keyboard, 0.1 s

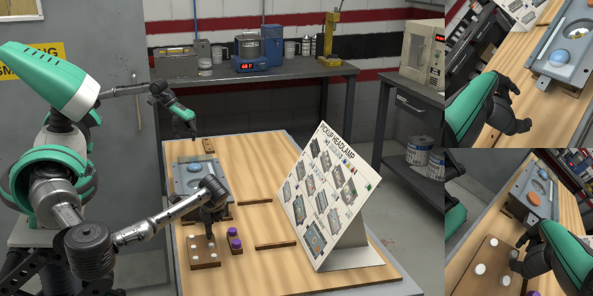R -64 721 1059, 1 100 1, -13 -1 99, 13, tips 15 27 124, 15 66 126, 7 44 74, -10 40 66, -22 39 59. L -164 637 1582, 1 100 0, -94 1 34, 33, tips 15 -13 124, 15 -80 125, 6 -43 74, -10 -40 66, -21 -39 59. Base. Camera 773, -1 40 92, 100 3 0

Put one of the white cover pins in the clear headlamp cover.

R> f2 x1 L> x9 index 0 3 0
